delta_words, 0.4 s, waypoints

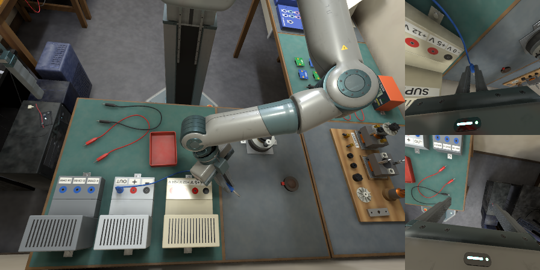R -435 489 330, 0 100 0, -100 0 -1, 128. L 176 650 137, 51 80 -31, 62 -9 78, 13. Base. Camera 722, 13 89 43, 99 -14 0

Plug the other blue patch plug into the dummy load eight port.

R right 0 tipaway 0 L left 61 up 79 near 24 tipaway 15 cw 38 tipright 8 close 13 B500500500
